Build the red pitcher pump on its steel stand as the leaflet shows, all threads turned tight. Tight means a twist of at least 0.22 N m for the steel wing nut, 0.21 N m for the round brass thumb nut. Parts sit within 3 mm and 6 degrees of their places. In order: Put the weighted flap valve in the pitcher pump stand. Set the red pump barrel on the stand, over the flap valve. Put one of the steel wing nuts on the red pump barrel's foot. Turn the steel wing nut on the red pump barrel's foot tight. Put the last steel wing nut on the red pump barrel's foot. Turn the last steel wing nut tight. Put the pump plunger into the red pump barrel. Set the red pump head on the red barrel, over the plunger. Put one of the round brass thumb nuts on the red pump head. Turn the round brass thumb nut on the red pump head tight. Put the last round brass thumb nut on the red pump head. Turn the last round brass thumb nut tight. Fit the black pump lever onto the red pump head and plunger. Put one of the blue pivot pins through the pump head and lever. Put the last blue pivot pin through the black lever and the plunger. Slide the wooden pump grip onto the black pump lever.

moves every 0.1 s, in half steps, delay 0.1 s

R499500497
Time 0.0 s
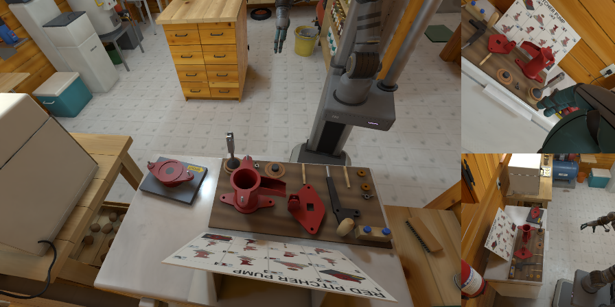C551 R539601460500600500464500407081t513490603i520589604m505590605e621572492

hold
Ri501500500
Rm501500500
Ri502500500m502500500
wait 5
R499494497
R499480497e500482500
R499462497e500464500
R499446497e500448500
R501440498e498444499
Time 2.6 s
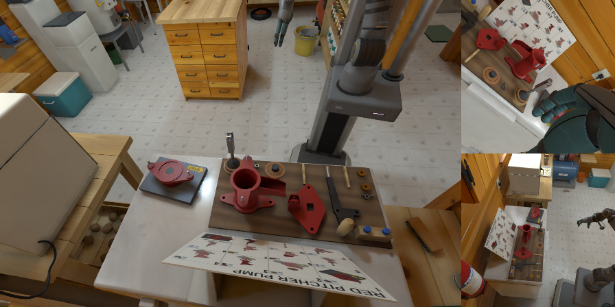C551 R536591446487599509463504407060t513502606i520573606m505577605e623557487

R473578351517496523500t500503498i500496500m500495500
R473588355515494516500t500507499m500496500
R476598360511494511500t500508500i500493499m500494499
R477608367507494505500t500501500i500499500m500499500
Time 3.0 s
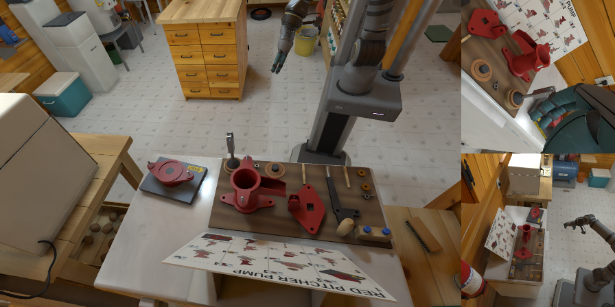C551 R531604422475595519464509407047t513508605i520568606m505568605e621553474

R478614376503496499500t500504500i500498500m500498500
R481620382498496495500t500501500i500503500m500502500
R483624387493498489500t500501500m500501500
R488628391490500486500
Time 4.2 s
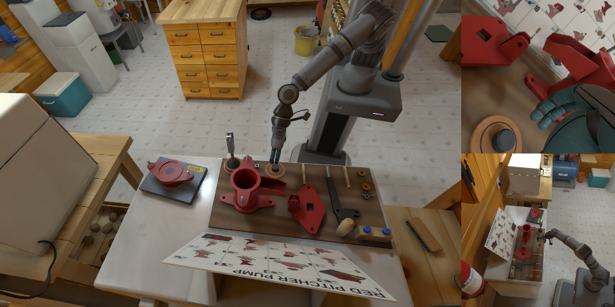C551 R528660371499600502462502408043t513512605i520568605m505567605e599574425

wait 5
R500498500
hold
R498498499
hold
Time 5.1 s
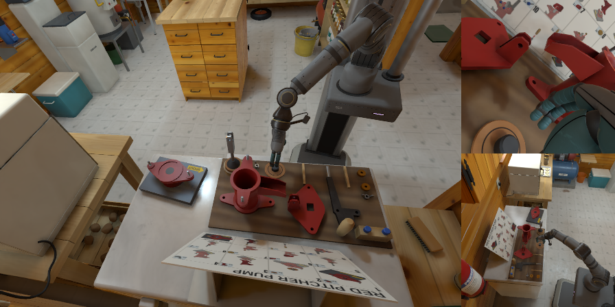C551 R529661370500600500462500408043t513512605i520568605m505567605e597575425

hold
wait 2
R499518497498502499500
R498538495e490520488
R498556495
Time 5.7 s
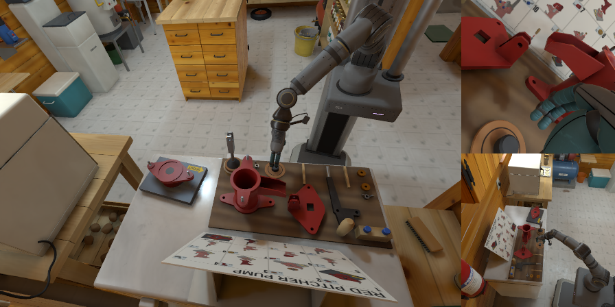C551 R528663370500600500461500408043t513512605i520568605m505567605e597576425

R499558497
R500550500
R500538500
R500524500
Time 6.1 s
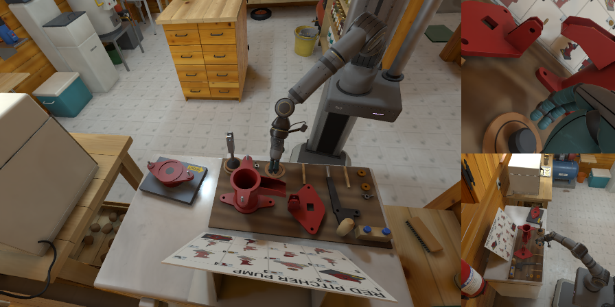C551 R528672369500600500461500408043t513512605i520568605m505567605e594580422

hold
hold
hold
Rt500503500i500497500m500497500
Rt500505500i500495500m500495500
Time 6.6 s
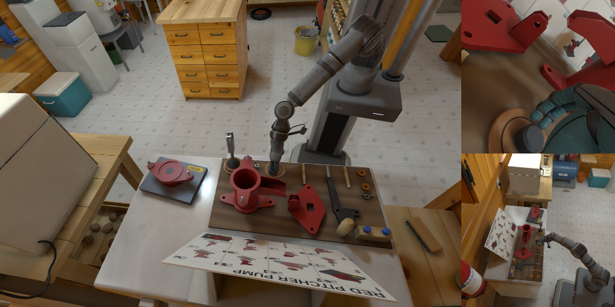C551 R528674369500600500461500408043t513512605i520568605m505567605e593581422

Ri500495500
Rt500505500i500495500m500495500
Rt500504500i500495500m500495500
Rt500504500i500496500m500495500
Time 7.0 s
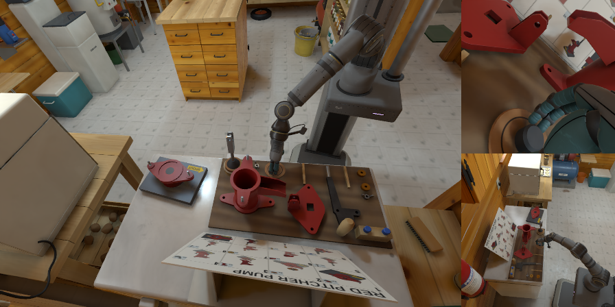C551 R528674369500600500461500408032t513517605i520562605m505561605e593581422

Rt500505500i500496500m500495500
Rt500505500i500496500m500495500
Rt500505500i500496500m500495500
Rt499500500i500496500m500501500
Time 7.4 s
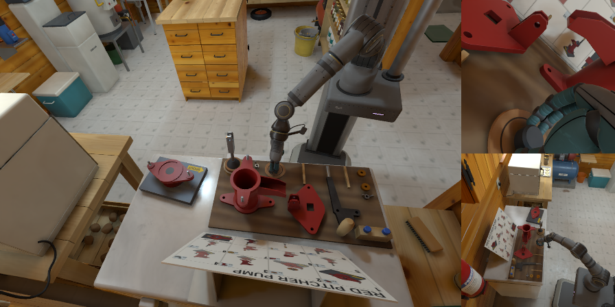C551 R528674369500600500461500408023t513521605i520557605m505557606e593581422

Rt500502499i500499500m500499499
Rt500509498i500498499m500496498
Rt501515496i499496499m500493498
hold
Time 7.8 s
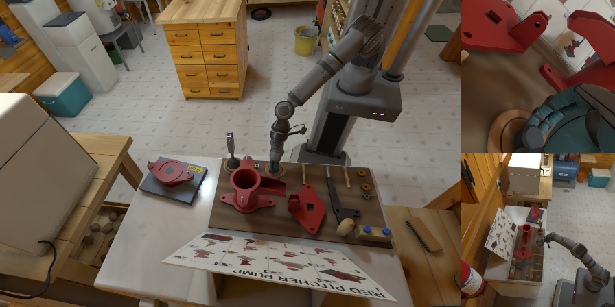C551 R528674369500600500461500408022t513521605i520556605m505556605e593581422

R500496500t501512497i499495499m500493498
R500484500
R500468500
R500452500
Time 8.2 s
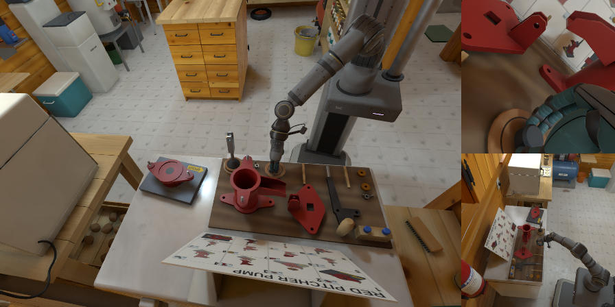C551 R528673369500600500461500408021t513522604i520556605m505556605e593581422

R500438500
R497418501t501513496i499494498m500492497
R498396499t501515496i499493498
R500380500t501517495i499492498m499491497
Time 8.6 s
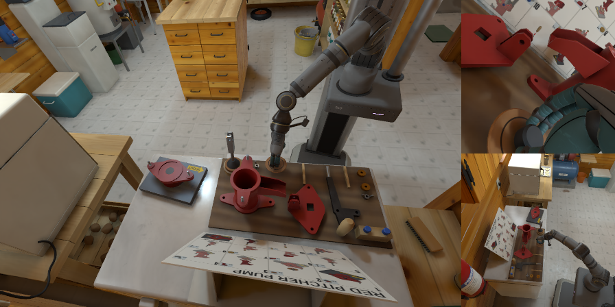C551 R528662369500600500461500408021t513522604i520556605m505556605e596577424

R500372500
R499368502e532468516
R499368502t501516495m500491497
R500370500
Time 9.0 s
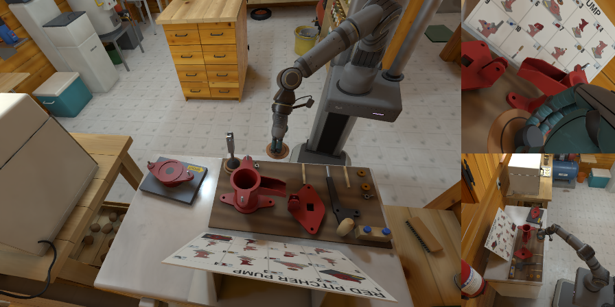C551 R528641369500600499461499408020t513523604i520555605m504556605e602570427

R500376500
R500396500
R499422502
R500454500
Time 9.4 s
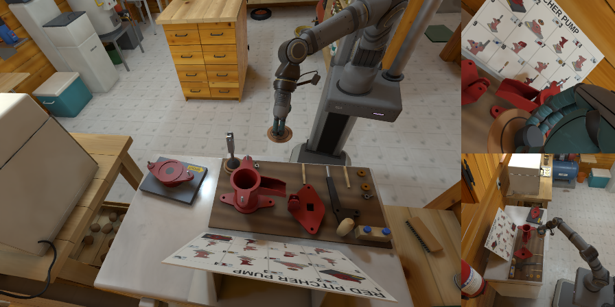C551 R528622369500600500461500408020t513523604i520556605m505556606e605567430

hold
hold
hold
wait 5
B501498501
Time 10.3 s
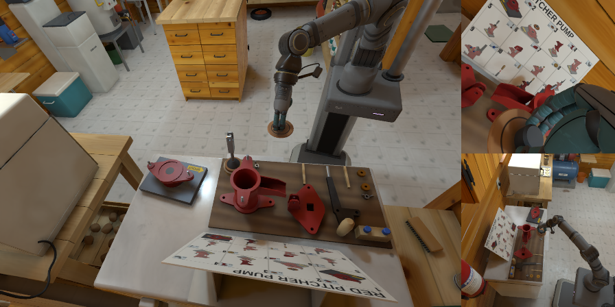C551 R528618369500600500461500408020t513523604i520556605m505556606e605566431

B503492503
B506483506
B510474509
B514465512
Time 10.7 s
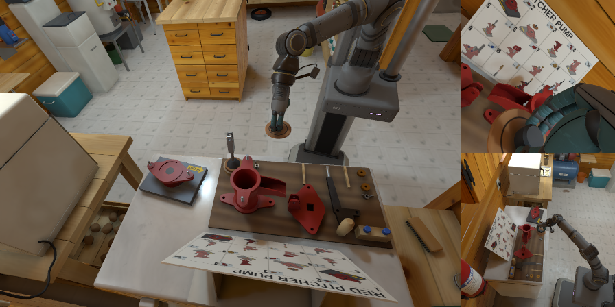C551 R525617368500600500462500408020t513523604i520556605m505556606e602566431

B517457515
B519450517
B522445519
B524440521
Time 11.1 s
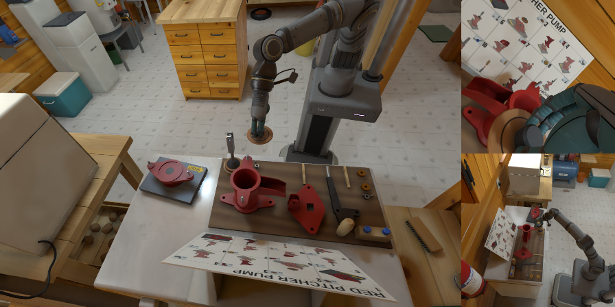C551 R510618363500600500466500406020t513523604i520556605m505556606e585566429

B525437523
B526435524
R497500501 B526434524
B526434523
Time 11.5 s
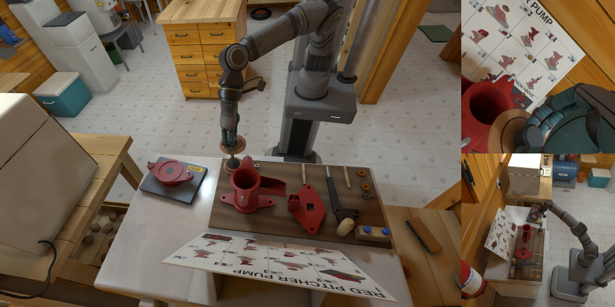C551 R489618354500600500472500404020t513523604i520556605m505556606e561566425

B525436522
B524439521
B523444520
B520449518
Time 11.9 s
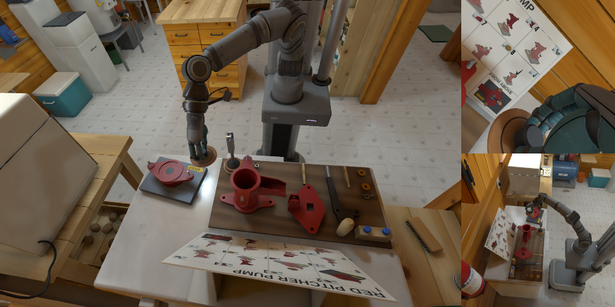C551 R468618345500600500479500402020t513523604i520556605m505556606e535566420

R503498499t500516495 B517456516
B514463513
B512471510
B508480507
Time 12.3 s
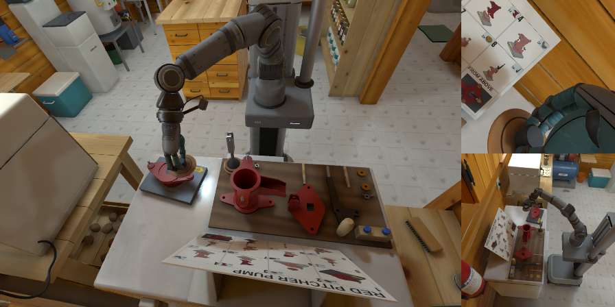C551 R455618337500600500483500401020t513523604i520555605m505556606e517567415

B504489504
hold
hold
hold
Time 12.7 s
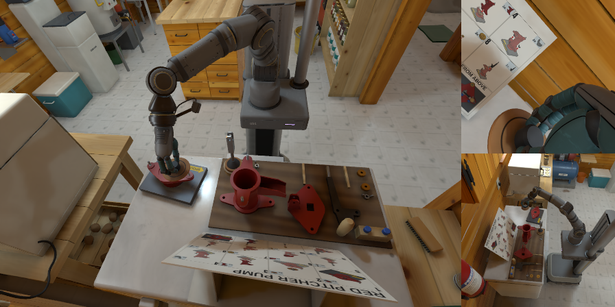C551 R452618336500600500484500401020t513523604i520555605m505556606e512567414

hold
hold
R489516513500502500500
R475536527500504500500
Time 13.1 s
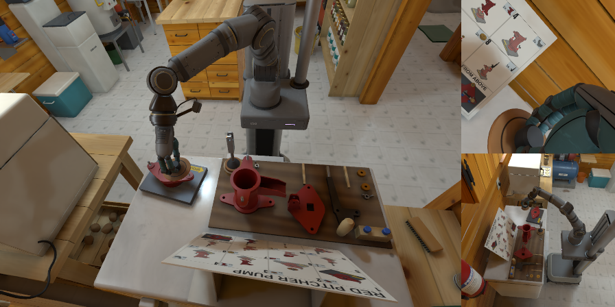C551 R452618336500600500484500401020t513523604i520555605m505556606e512566414

R454566549500508500500
R439588567500512500500
R427606579500514500500
R423616586500516500500
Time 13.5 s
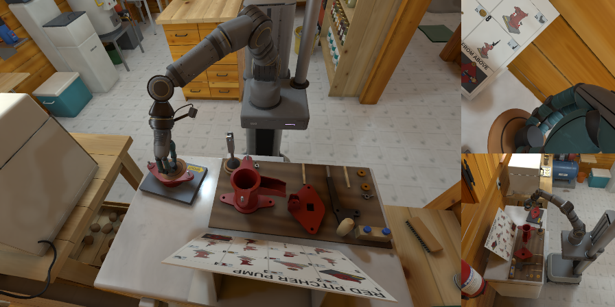C551 R445629344500600499479499402020t513523604i520555605m505556606e510566415

R421616586502516501500
R427610581502516501500
R440590567502512501500
R455566551500508500500e467522492
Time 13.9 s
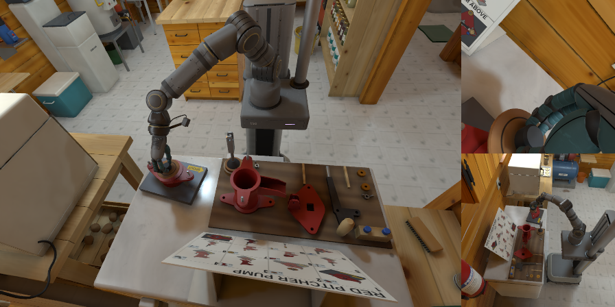C551 R432648358500600500471500404020t513523604i520555605m505556606e503569415

R474538529500504500500e481516493
hold
hold
hold
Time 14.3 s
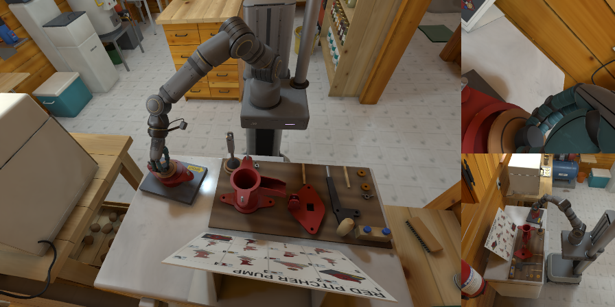C551 R428655363500600500468500405020t513523604i520555605m505556606e498572414

hold
Rt501515496i499492497m500491496
hold
R501496498
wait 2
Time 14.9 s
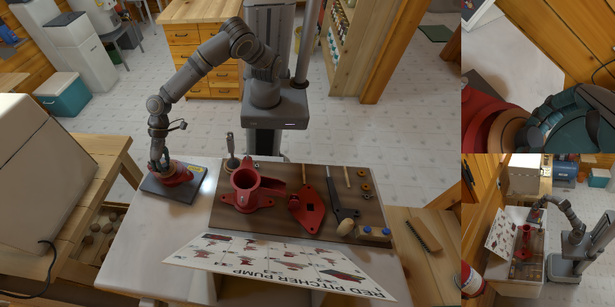C551 R428655363500600500468500405020t513522605i520555605m505555605e498572414

hold
R506506500499500502500
R512512502497500503500
R514516503
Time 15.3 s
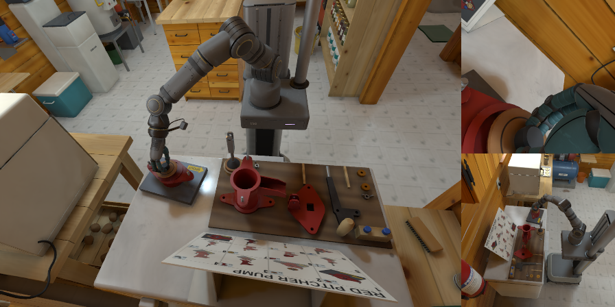C551 R428655362500600500468500405020t513522605i520555605m505555605e498572414

R509514504
R506512502
R502512501
hold
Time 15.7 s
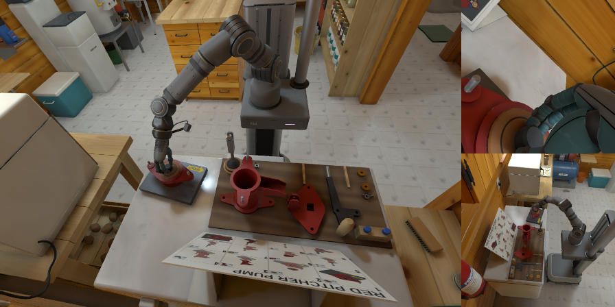C551 R430658363499600499468498405020t513522605i520555605m505555605e499571414

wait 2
R500502500t501512497i499494499m500494498
Rt500504499i500498499m500498499
Rt500499500i500501500m500501500
Rt500499500i500501500m500501500
Rt500498500i500502500m500502500
Rt500498500i500502500m500502500
Rt500494500i500506500m500506500
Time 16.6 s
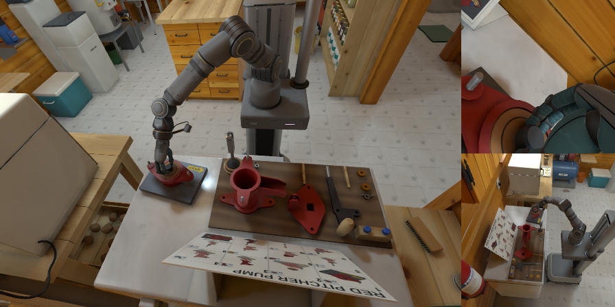C551 R430658363499600499468498405024t513520605i520557605m505557605e498572414

hold
Rt500496500
Rt500499500i500502500
R500496500
